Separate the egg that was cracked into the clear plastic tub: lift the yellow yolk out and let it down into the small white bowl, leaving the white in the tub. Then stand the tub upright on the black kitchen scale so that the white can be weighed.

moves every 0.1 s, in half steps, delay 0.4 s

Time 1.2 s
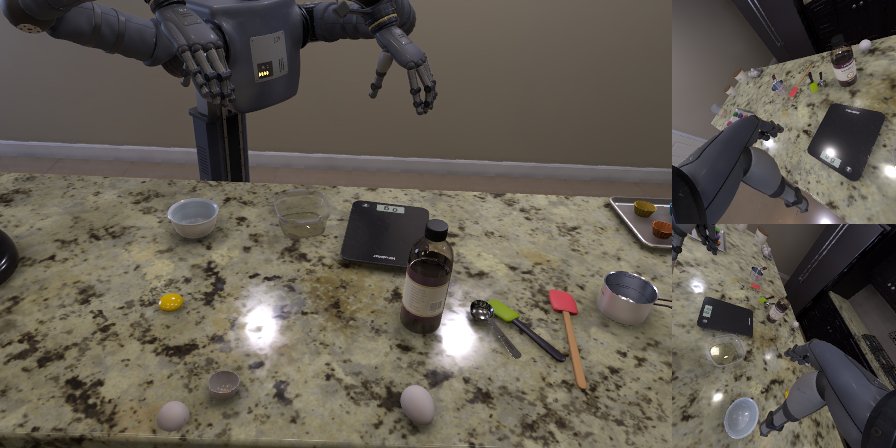C534 R447578468500600500577500436096t515488623i521606624m504606625r487607622l472604602e357556510 L535592499500600500423500564096t515512623i521394624m504394625r487393622l472396602e541572586

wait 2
Ri501500500r500489501l500498501
Ri502500500m501500500r500458494l502476507
Rm502500500r502436467l506446496
Rm502500500r503448447l507438468
Ri501500500r502475456l504461454
Rl502488462
hold
Rt500501500i500499500m500499500r500501495l501500494
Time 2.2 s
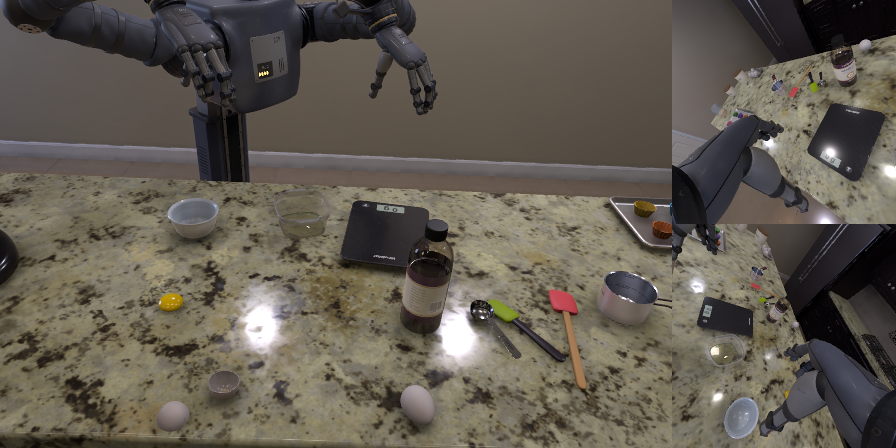C534 R447578468500600500577500436096t515488623i523605624m505606625r488564615l474578609e357556510 L535592499500600500423500564096t515512623i521394624m504394625r487393622l472396602e541572586

R500506500t500509501i500488501m500491500
R500516500500502500500t500511501i500485501m500488500l500500499
R499530491500504500500t500515501i500487500m500488500
R494546475500508500500t500513500i500489500m500488500
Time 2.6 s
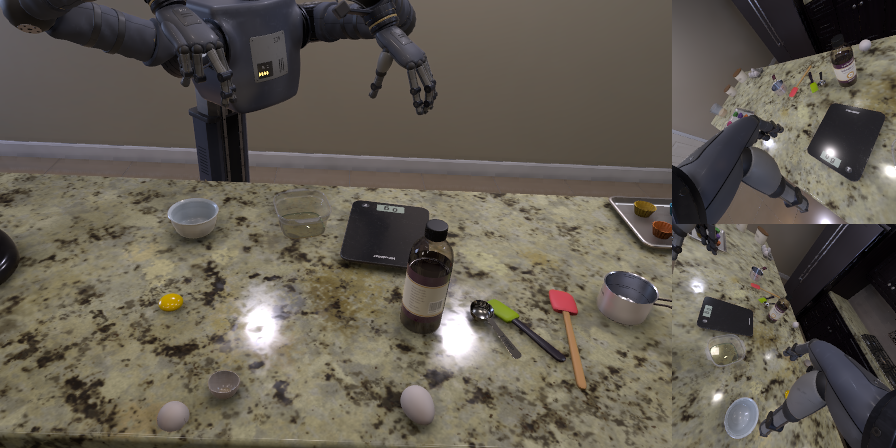C534 R447578468500600500577500436096t515488623i524605624m506606625r490539571l479539562e357556510 L535592499500600500423500564096t515512623i521394624m504394625r487393622l472396602e541572586

R492560456500510500500t500513500i500488500m500488500
R489566439500512500500t500507500i500494500m500488500
R487568428500512500500t500506500i500495500m500495500
R486566424498512501500t500504500i500497500m500495500
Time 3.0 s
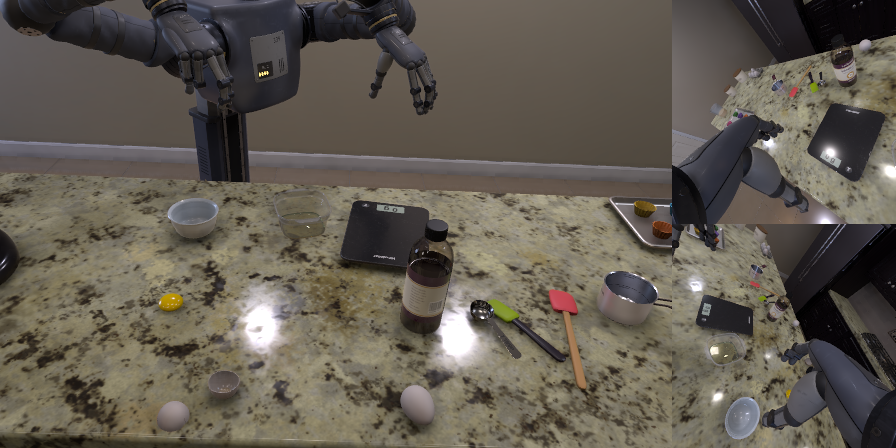C534 R447582468500600500576500435079t515499624i524591625m506595625r490540567l479539560e357558510 L535592499500600500423500564096t515512623i521394624m504394625r487393622l472396602e541572586

R487564421498514501500t500504500m500497500
R486562419498514501500t500502500i500499500m500498500
R484562421499514498500t500509499i500495499m500495499r500500498l500500498
R484562421499514498500t500503500i500498500m500498500r500500499l501500500
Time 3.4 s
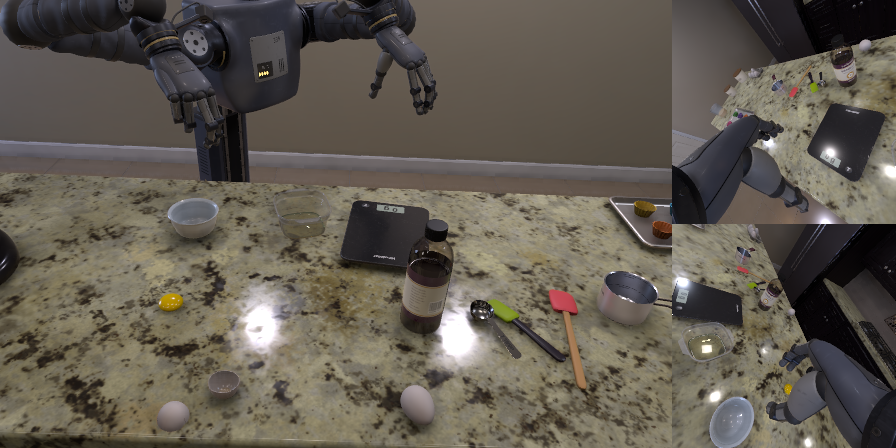C534 R444596455500600501570501428056t515511624i524581625m506582625r490540567l479539560e357564506 L535592499500600500423500564096t515512623i521394624m504394625r487393622l472396602e541572586

R484564421498512501500t500508499i500496500m500495499r500500498l500500498
R487562421498512501500t500496500i500502500m500502500r500500501l500500501
R488564426498514501500i500502500l500500501
R488566430497512499500t500495501r500500501
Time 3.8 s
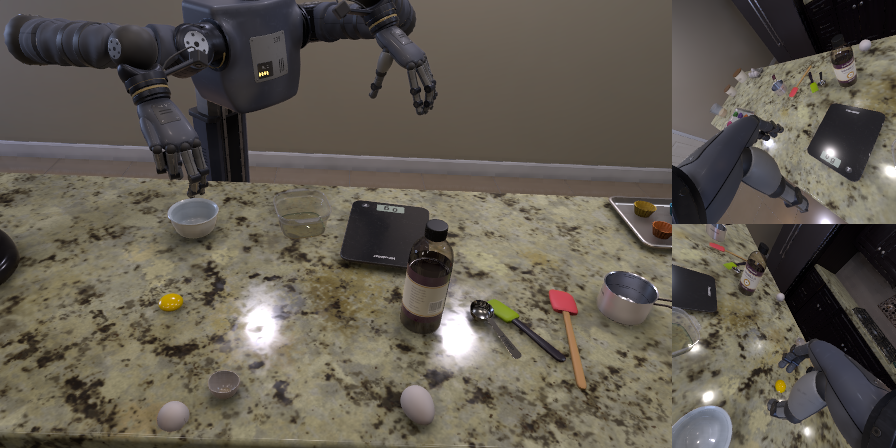C534 R441610438500600501562500422048t515516624i524578625m506579625r490540566l479539559e360571501 L535592499500600500423500564096t515512623i521394624m504394625r487393622l472396602e541572586

R489562443497510499500
R493552462
R497540480498502501500
R500526493e508522498
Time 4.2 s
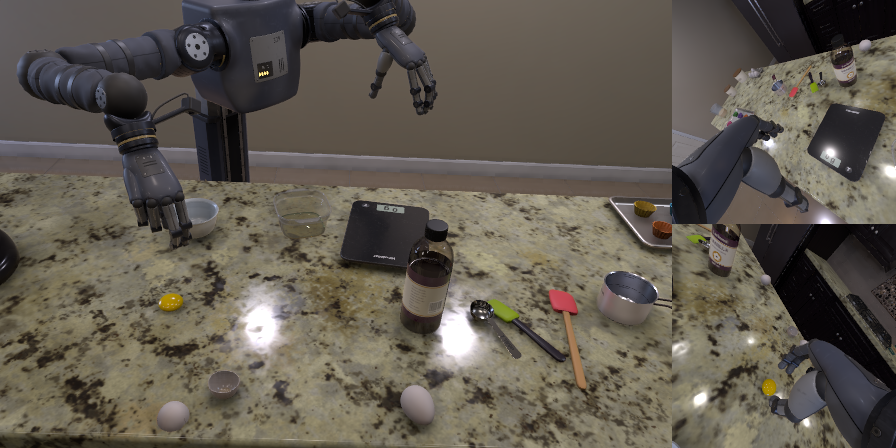C534 R438624421500600501554501416045t515517624i524577625m506578625r490540566l478539559e365587494 L535592499500600500423500564096t515512623i521394624m504394625r487393622l472396602e541572586

R500514500e501514502
R500506500500500500500e502504499
hold
hold
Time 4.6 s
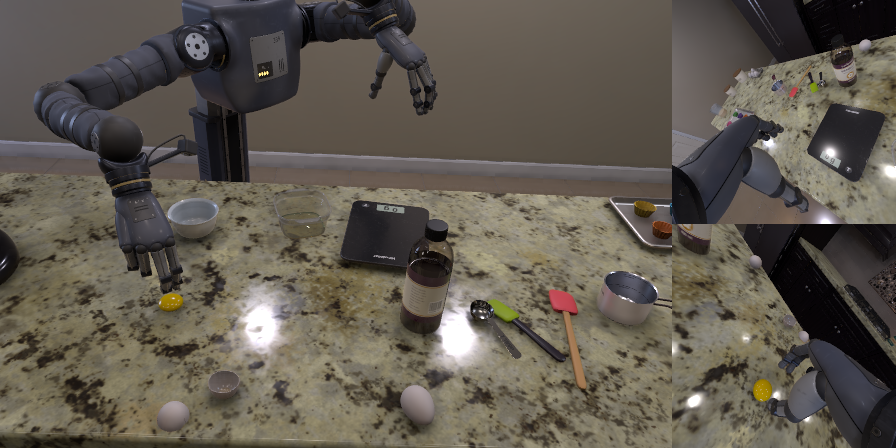C534 R436636411500600500550500414048t515515625i524578625m506579625r490540566l479539560e370599491 L535592499500600500423500564096t515512623i521394624m504394625r487393622l472396602e541572586

hold
hold
R499510503
R499522503
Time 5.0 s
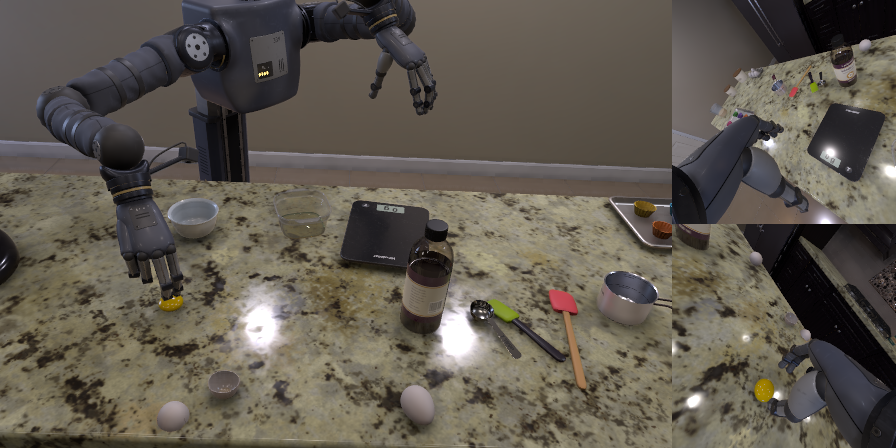C534 R436639411500600500550500414048t515515625i524578625m506579625r490540566l479539560e370600491 L535592499500600500423500564096t515512623i521394624m504394625r487393622l472396602e541572586

R500534504
R501542506
R500540504
R499532503
R499522503
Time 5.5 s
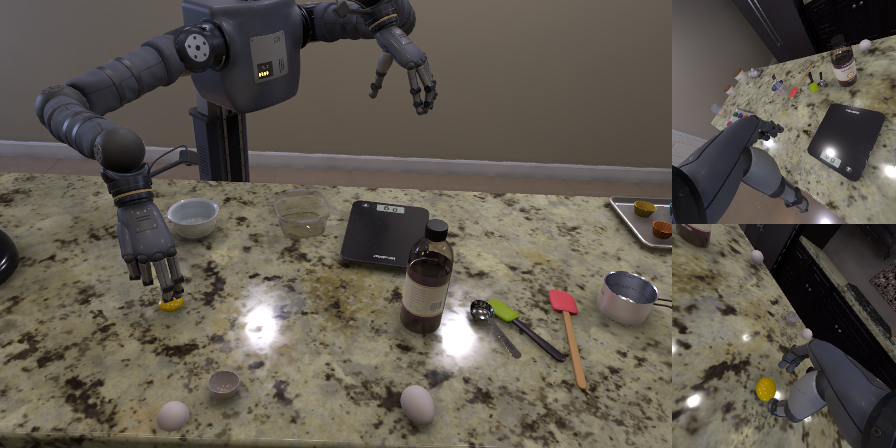C534 R436641411500600500550500414048t515515625i524578625m506579625r490540566l479539560e370600491 L535592499500600500423500564096t515512623i521394624m504394625r487393622l472396602e541572586

R501512502
R501504502
hold
hold
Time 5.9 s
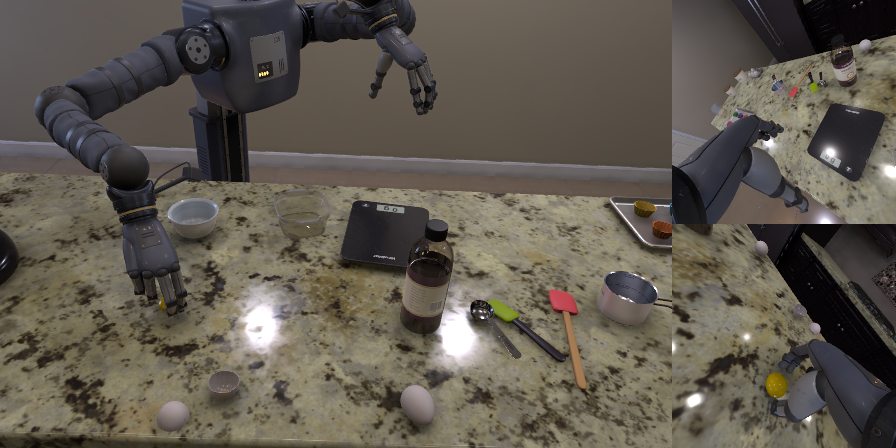C534 R436649412500600500550500414048t515515625i524578625m506579625r490540566l479539560e369601492 L535592499500600500423500564096t515512623i521394624m504394625r487393622l472396602e541572586

L500500500
hold
Rt501505499i500496500m500496500
R500500500t500506500
R500498500i500496500m500496500
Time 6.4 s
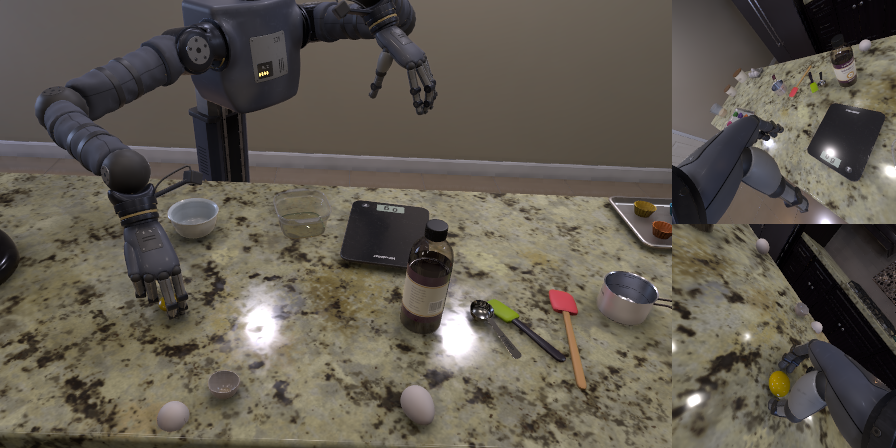C534 R436650413500600500550500414048t515516625i524578625m506579625r490540566l479539560e369601492 L535592499500600500423500564096t515512623i521394624m504394625r487393622l472396602e541572586

Rt500504500i500496500m500496500
Rt500504500i500496500m500496500
R501498502t500504500i500496500m500496500
Rt500504500i500496500m500496500
R500498500t500504500i500496500m500496500
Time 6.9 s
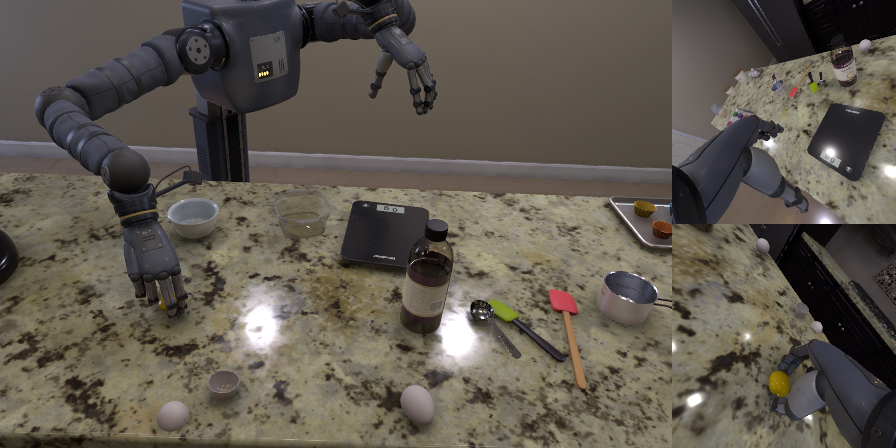C534 R436650413500600500550500414038t515521624i523574625m506575625r490540566l479539560e369601492 L535592499500600500423500564096t515512623i521394624m504394625r487393622l472396602e541572586

Rt500504500i500496500m500496500
Rt500504500i500496500m500496500
Rt500505500i500496500m500496500
Rt500505500i500496500m500496500
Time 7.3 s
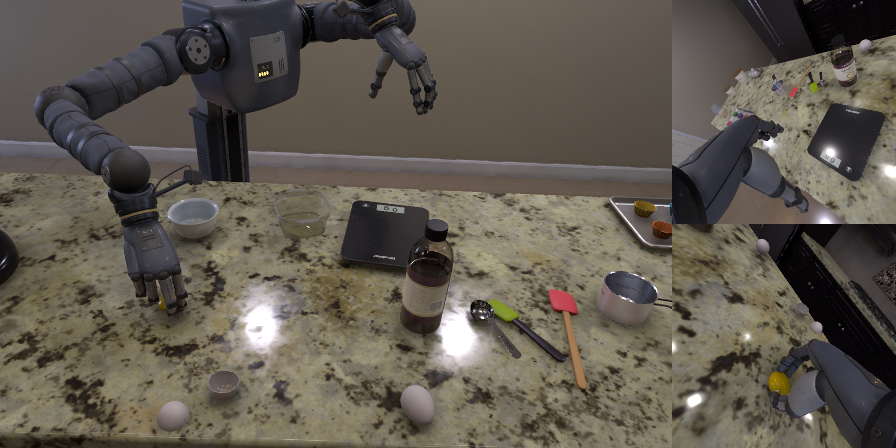C534 R436650413500600500550500414028t515525624i524568625m506569625r490540566l479539560e369601492 L535592499500600500423500564096t515512623i521394624m504394625r487393622l472396602e541572586

Rt500504500i500495500m500496500
Rt500505500i500495500m500496500
Rt500505500i500495500m500496500
Rt500505500i500495500m500496500
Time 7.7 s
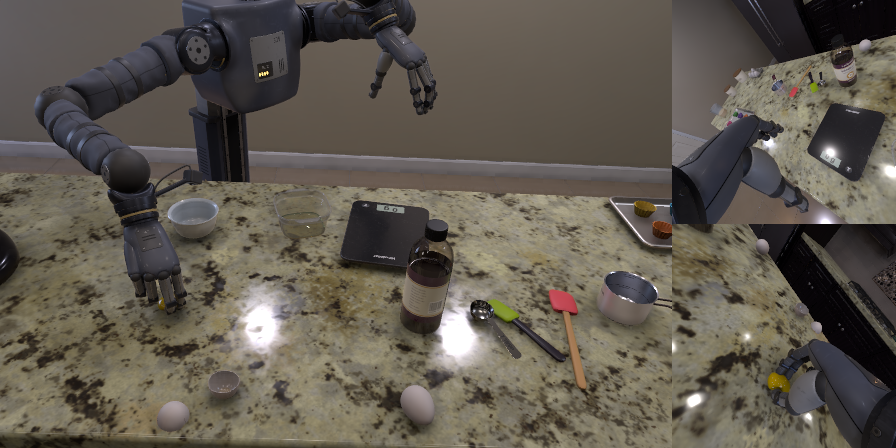C534 R436650413500600500550500414020t515530625i524564625m506565625r490540566l479539560e369601492 L535592499500600500423500564096t515512623i521394624m504394625r487393622l472396602e541572586

Rt500505500i500495500m500496500
Rt500505500i500495500m500496500
Rt500506500i500494500m500495500
Rt500506500i500494500m500495500
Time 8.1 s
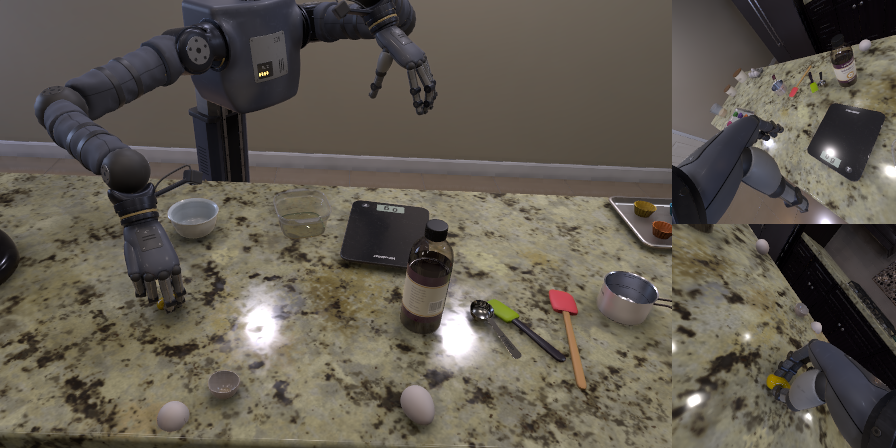C534 R436650413500600500550500414009t515535625i524558625m506560625r490540566l479539560e369601492 L535592499500600500423500564096t515512623i521394624m504394625r487393622l472396602e541572586

Rt500507500i500493499m500495500
R500494500t500507499m500495500
R500486500m500495500
R500474500t500504498m500494499
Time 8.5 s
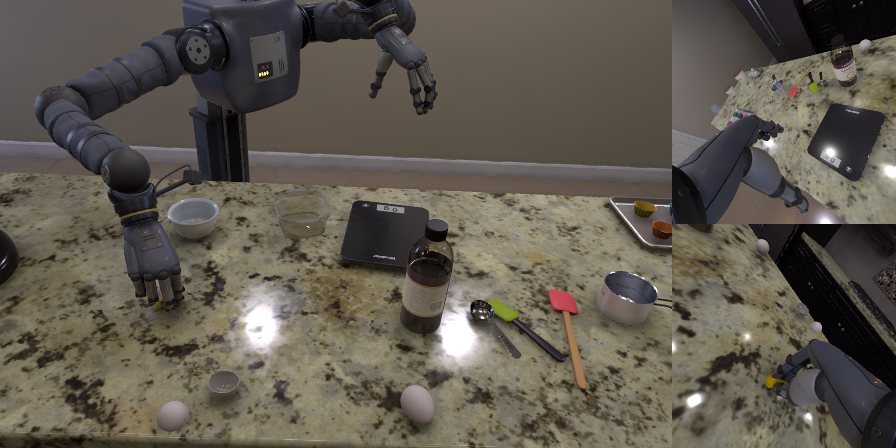C534 R436650413500600500550500414000t515540625i524553626m506555625r490540566l479539560e369601492 L535592499500600500423500564096t515512623i521394624m504394625r487393622l472396602e541572586

R501460502t501509498i498497499m500498498r500500499
R500444504500496500500i498497499m500498498l500500499
R498436508499492498500r500500498
R498436527496486498500
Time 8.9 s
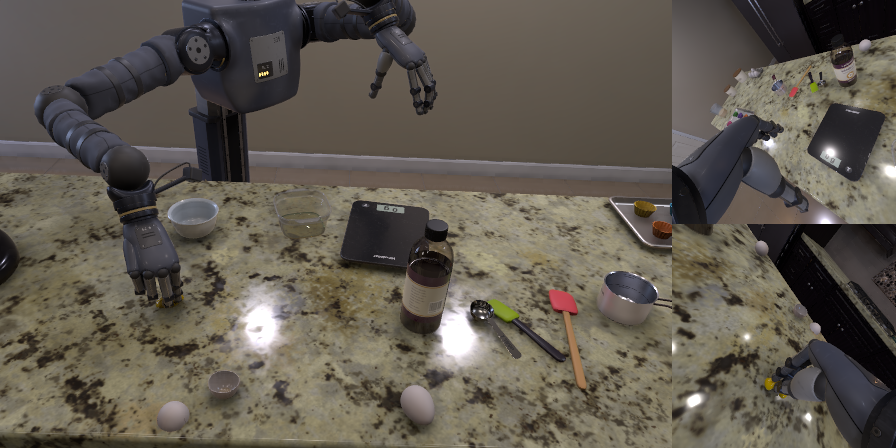C534 R436648413500600500550500414000t515540626i525551626m506552627r490540566l479539560e369601492 L535592499500600500423500564096t515512623i521394624m504394625r487393622l472396602e541572586

R499444548496482498500e467360527
R500456570499478498500e473364540
R495470585498478497500l501500499
R492486591498478497500
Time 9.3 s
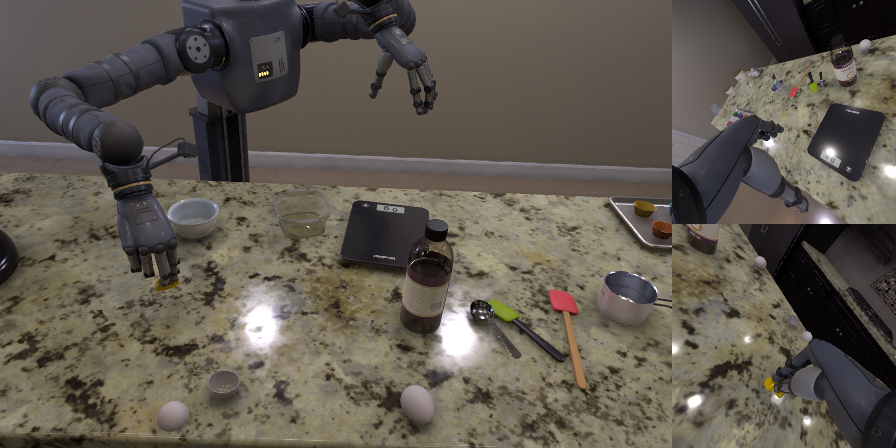C534 R436634415501600499555498417000t515541626i525552626m506553627r490540565l478539559e366589493 L535592499500600500423500564096t515512623i521394624m504394625r487393622l472396602e541572586

R493496593500478496500
R494500595500478496500
R494502595498478497500
R496502594498478497500
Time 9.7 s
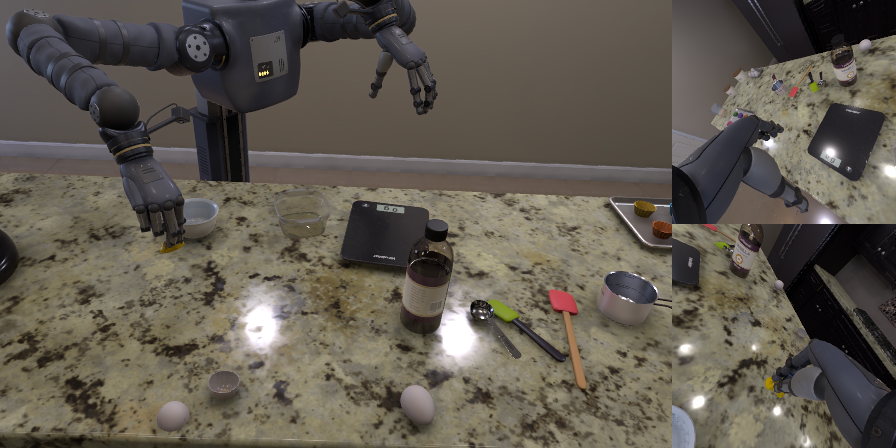C534 R436628429502600497567496425000t515541626i525552626m506553627r490540564l479539558e361568500 L535592499500600500423500564096t515512623i521394624m504394625r487393622l472396602e541572586

R496504589498478497500
R497508577499480498500
R497512560499484498500
R498514539499488498500
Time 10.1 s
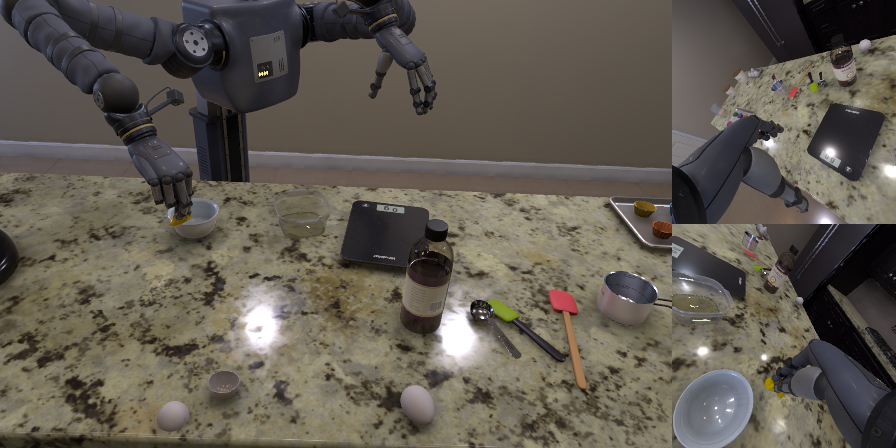C534 R434628450506600495578492437000t515541626i525552626m506553627r490540564l479539558e354557513 L535592499500600500423500564096t515512623i521394624m504394625r487393622l472396602e541572586

R501516518
R501512506502496499500
hold
hold
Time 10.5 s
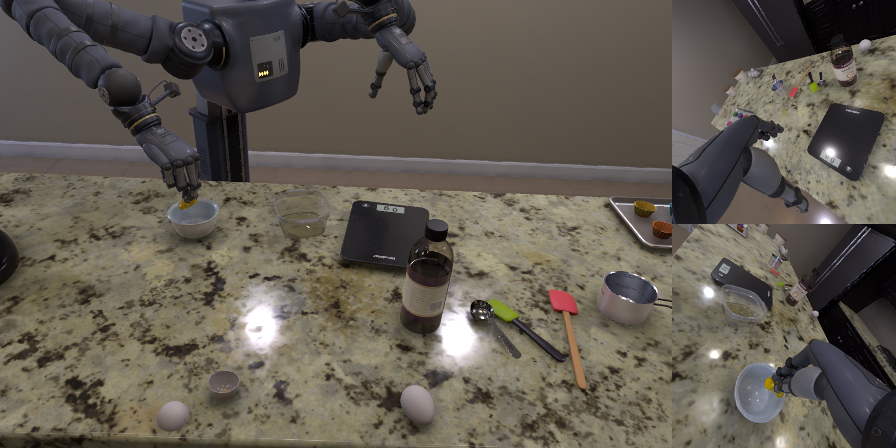C534 R434629465508599494585490448000t515541626i525552626m506553627r490540564l479539558e349555522 L535591499500600500423500564096t515512623i521394624m504394625r487393622l472396602e541572586

hold
hold
hold
hold
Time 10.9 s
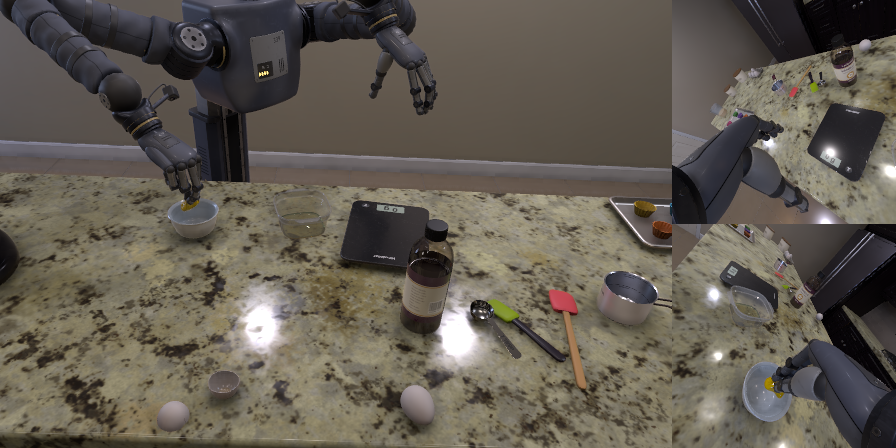C534 R434631466509599495586489451000t515541626i525552626m506553627r490540564l479539558e348557523 L535592499500600500423500564096t515512623i521394624m504394625r487393622l472396602e541572586

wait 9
R500506500
R500514500
R500526500
R501538502
R499544503
R499542503
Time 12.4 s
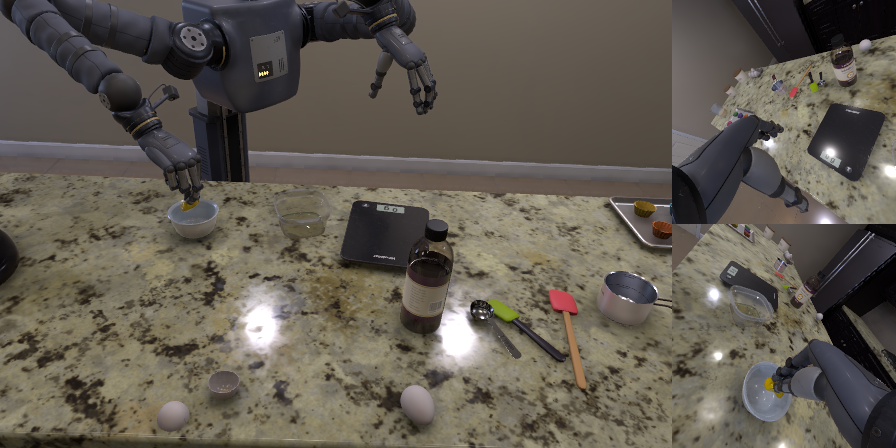C534 R434632466509599495586489451000t515541626i525552626m506553627r490540564l479539558e348557523 L535592499500600500423500564096t515512623i521394624m504394625r487393622l472396602e541572586

R500536500
R500528500
R501518502
R498510501
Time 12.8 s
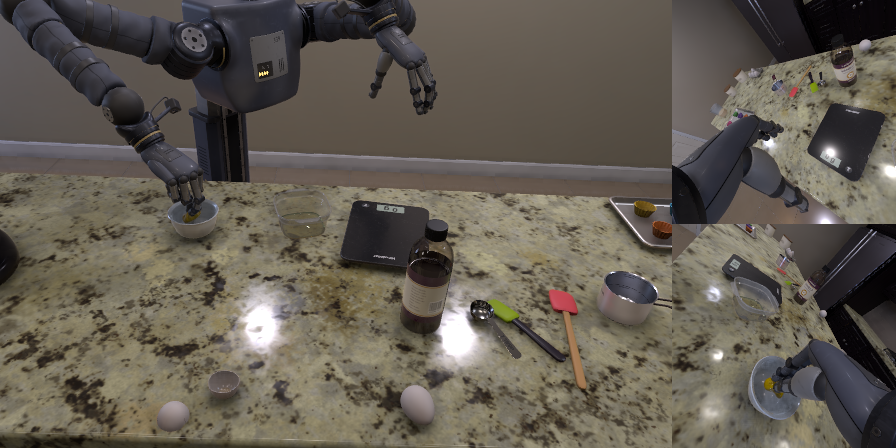C534 R434639466509599495586490451000t515541626i525552626m506553627r490540564l479539558e350558519 L535592499500600500423500564096t515512623i521394624m504394625r487393622l472396602e541572586

R498504501
R500500500
hold
hold
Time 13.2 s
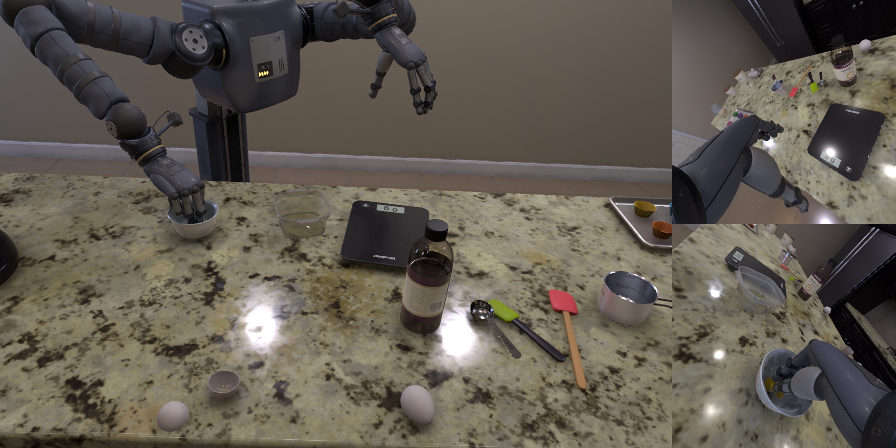C534 R434646467509599495586490451000t514541626i525552626m506553627r490540564l479539558e352558516 L535592499500600500423500564096t515512623i521394624m504394625r487393622l472396602e541572586

Rt501508498
hold
hold
hold
hold
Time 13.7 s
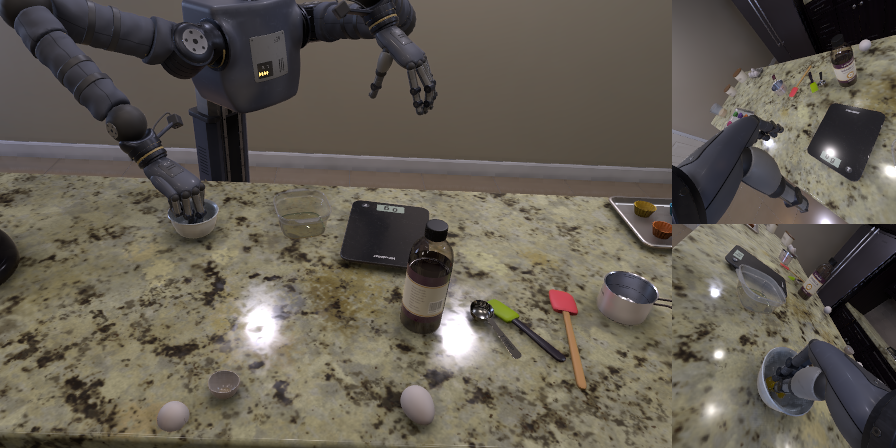C534 R434646467509599495586490451000t514541626i525552626m506553627r490540564l479539558e352558516 L535592499500600500423500564096t515512623i521394624m504394625r487393622l472396602e541572586

hold
hold
Rt501507498
Rt501503499i499500500m500500499l500500501
Rt501495499i499506500m500505499r500500501
Rt501492499i500509500m500508499r500500502l500500502
Rt501490498i500510499
Rt500494499i500506499
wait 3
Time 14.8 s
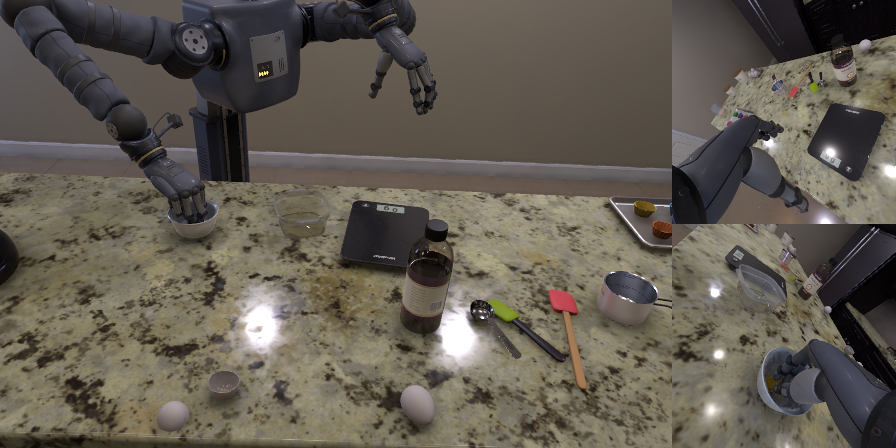C534 R434646467509599495586490451004t515538625i524556626m506558626r490540565l479539559e352558516 L535592499500600500423500564096t515512623i521394624m504394625r487393622l472396602e541572586

hold
R500498500
hold
R500496500
R500486500
R501472502
R507452503
